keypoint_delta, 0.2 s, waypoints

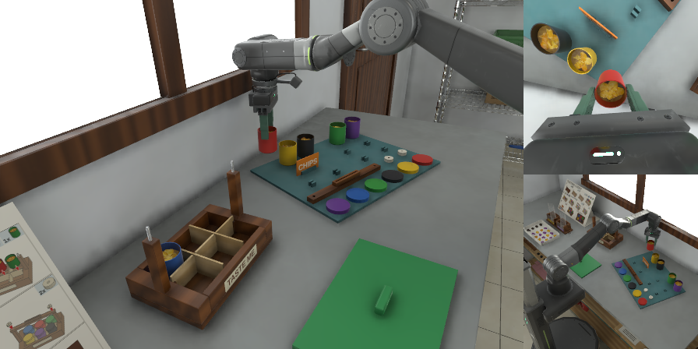R -4 386 970, 0 100 0, -23 0 -97, 55. Base. Camera 526, -3 48 88, 100 5 0

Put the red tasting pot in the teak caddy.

R487473472500500495501500504 B500499500
